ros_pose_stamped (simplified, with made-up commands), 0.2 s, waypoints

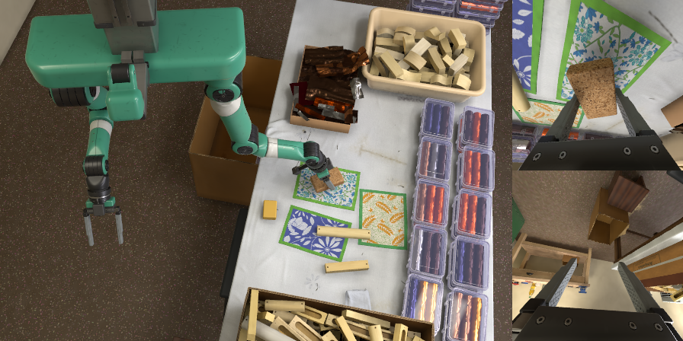R 261 -199 236, 70 0 -71, -1 100 0, 80. L -3 561 55, -5 38 -92, -98 -19 -2, 62. Base. Camera 922 221 1845, -48 4 -88, 7 100 0
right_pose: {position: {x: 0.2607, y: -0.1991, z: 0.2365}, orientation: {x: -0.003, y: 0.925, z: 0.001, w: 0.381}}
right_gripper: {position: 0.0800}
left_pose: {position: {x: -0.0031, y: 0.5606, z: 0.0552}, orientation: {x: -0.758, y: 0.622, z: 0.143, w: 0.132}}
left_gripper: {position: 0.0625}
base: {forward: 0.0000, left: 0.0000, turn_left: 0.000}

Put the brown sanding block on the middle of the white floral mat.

right_pose: {position: {x: 0.2610, y: -0.1994, z: 0.2365}, orientation: {x: -0.002, y: 0.924, z: 0.000, w: 0.381}}
left_pose: {position: {x: -0.0117, y: 0.5679, z: 0.0195}, orientation: {x: -0.764, y: 0.626, z: 0.122, w: 0.100}}
left_gripper: {position: 0.0526}
base: {forward: 0.0000, left: -0.0001, turn_left: 0.000}
